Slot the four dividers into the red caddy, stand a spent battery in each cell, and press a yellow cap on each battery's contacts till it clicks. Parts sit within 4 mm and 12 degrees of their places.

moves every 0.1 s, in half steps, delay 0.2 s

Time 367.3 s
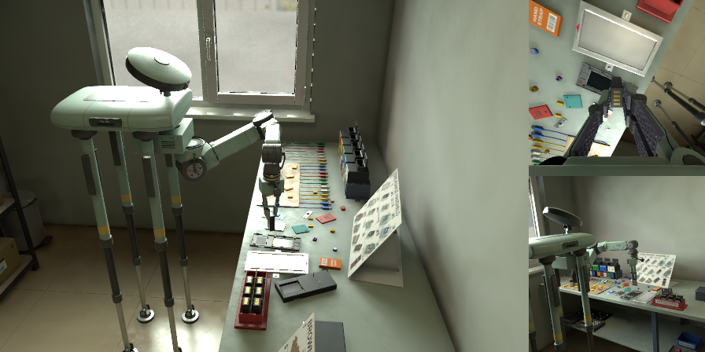C527 R507716581499600501401499483019e506662674

R478498369497528499500
R479498371497526499500
R481500376497522499500
R484504394497514499500
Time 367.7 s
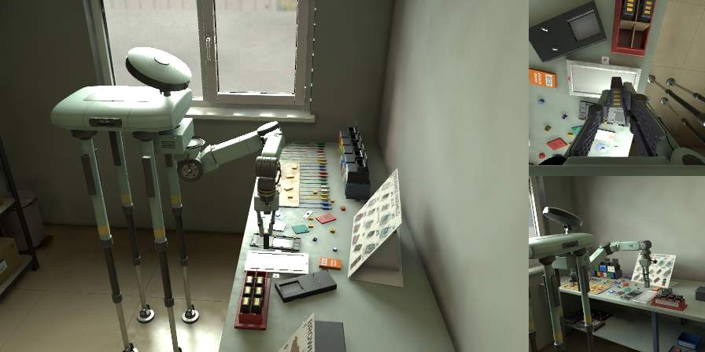C527 R502716557499600501400499502019e509663646

R489508418
R495514450
R499516477
R502512495
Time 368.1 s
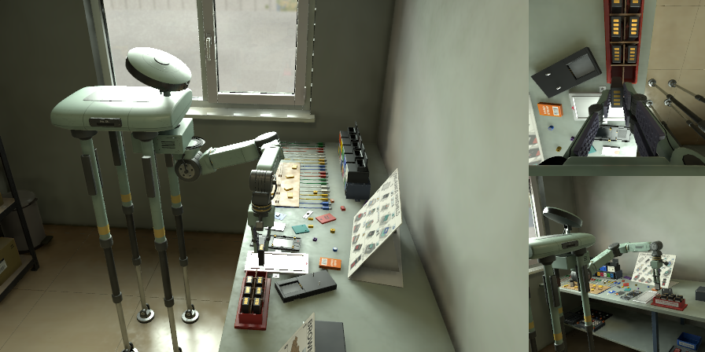C527 R499718538500600500400500508019e506665628

R502504499500500500500
hold
hold
hold
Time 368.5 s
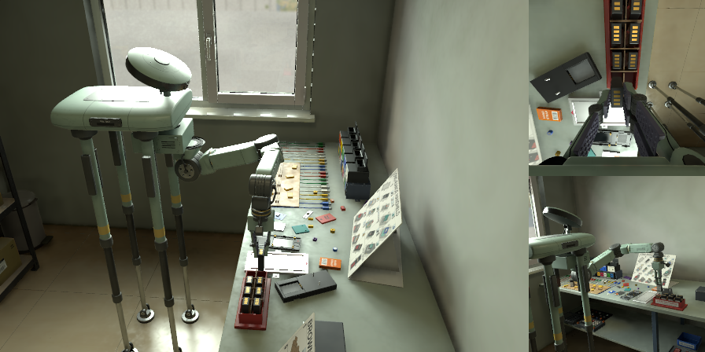C527 R499720537500600500400500508019e506666627

R501504502
R500514500500502500500
R500526500
R500536500
R500546500
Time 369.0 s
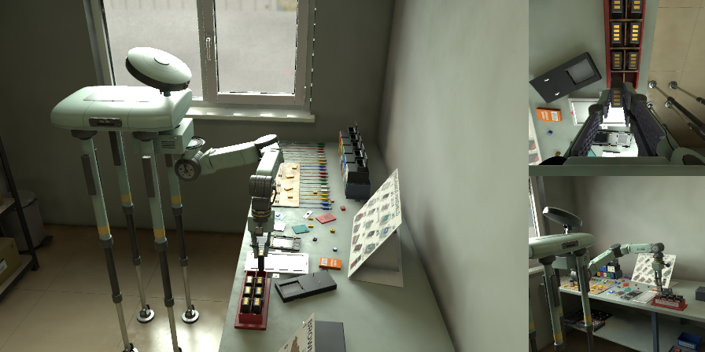C527 R499722538500600500400500509019e507668627

R500552500
R500548500
R501540502
R500530500
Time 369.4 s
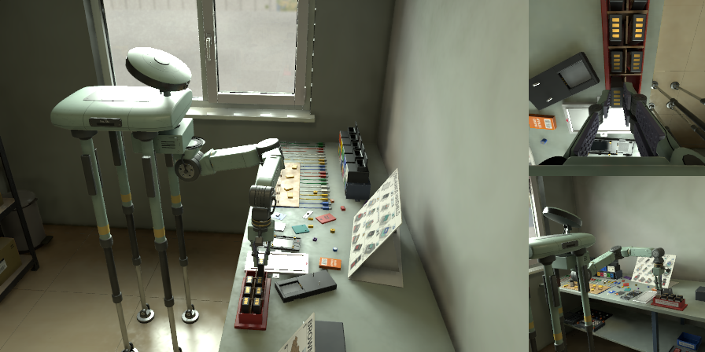C527 R499732537500600500400500509019e508672627

R500520500
R500514500
R500510500
R500504500
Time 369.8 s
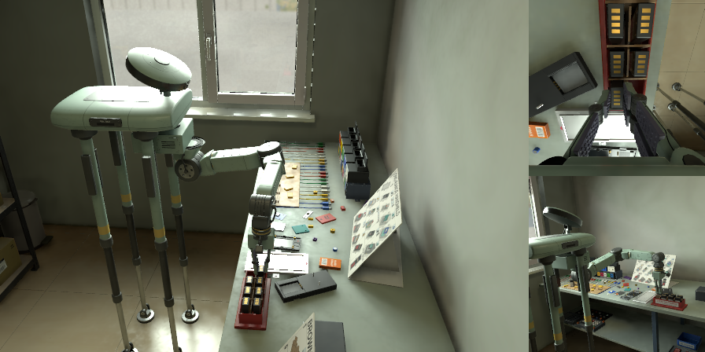C527 R499738538500600500400500509019e509675628

R500502500500500500510
R500500500500500500504
hold
hold
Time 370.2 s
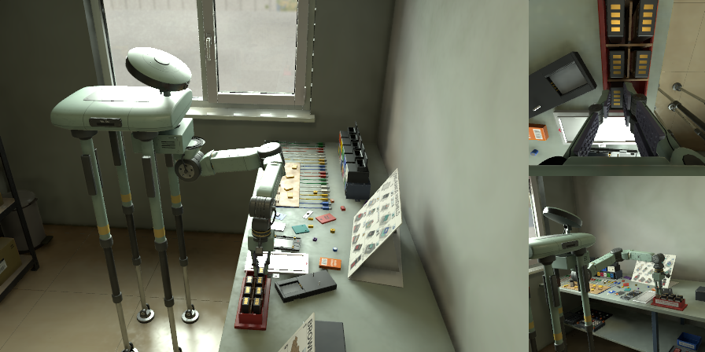C527 R499739538500600500400500509023e509675627

hold
hold
R500480500
R501458508
R503444540500498500500
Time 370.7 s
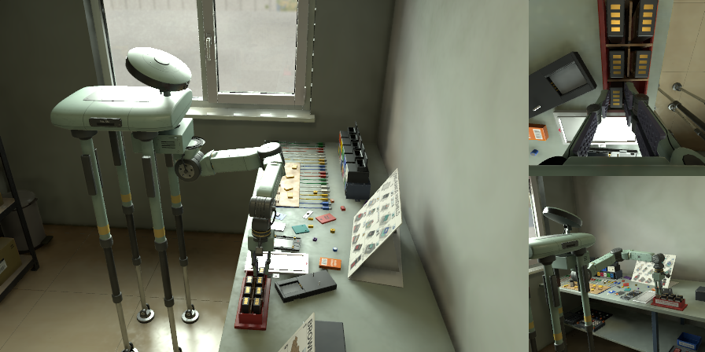C527 R499736538500600500400500509024e509675628

R504446576500496500507
R507466605500496500500e512480603
R508488624500496500500e512494622
R509498636501494502500
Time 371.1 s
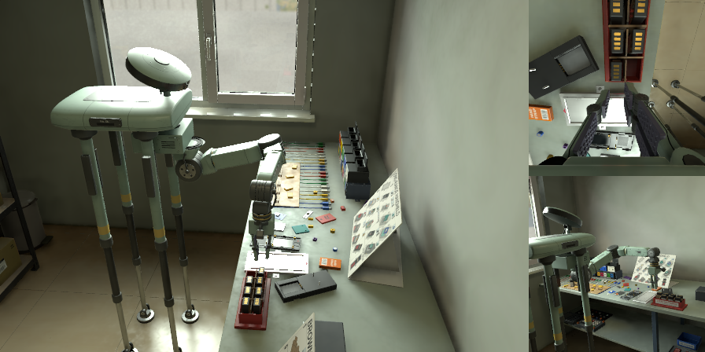C527 R500727552500600499400500507027e510669642

R506500635503494501500
R507500639503494501500
R506500635503494501500
R508502634501494502500
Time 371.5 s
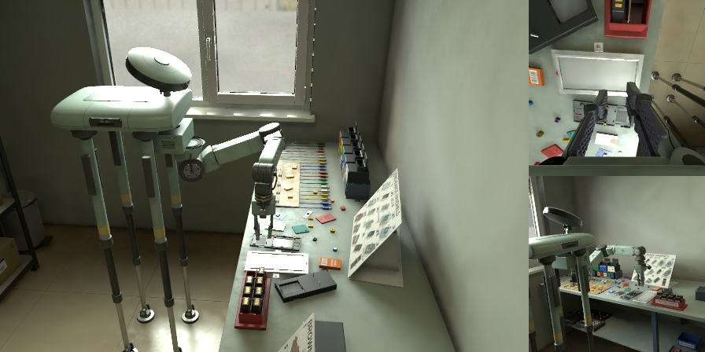C527 R502727584501600499400501502031e509668671

R508500634501492502500
R509500636503492501500
R507500637503492501500
R508500634503492501500
